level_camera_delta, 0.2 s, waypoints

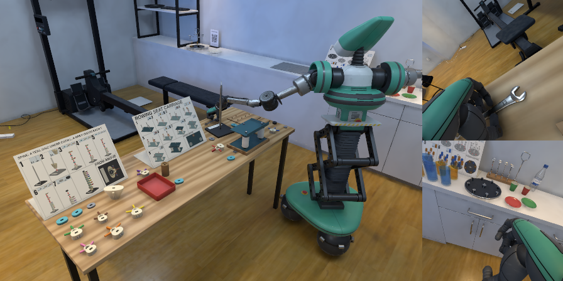R 1195 771 2173, -22 94 27, 77 -1 64, 34, tips 16 13 110, 15 80 110, 6 44 74, -10 40 66, -21 39 60. L 26 943 1949, 0 100 -1, 79 -1 -61, 6, tips 18 -32 107, 18 -63 108, 6 -43 74, -10 -40 66, -21 -39 59. Base. Camera 940, 0 49 87, 100 -1 0

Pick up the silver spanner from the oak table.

R500500500500500500501t500500500i500500500m500500500r500500499l500500499 L500500500500500500497t500499500i501505500m500499499r500500499l500500500 B500500500
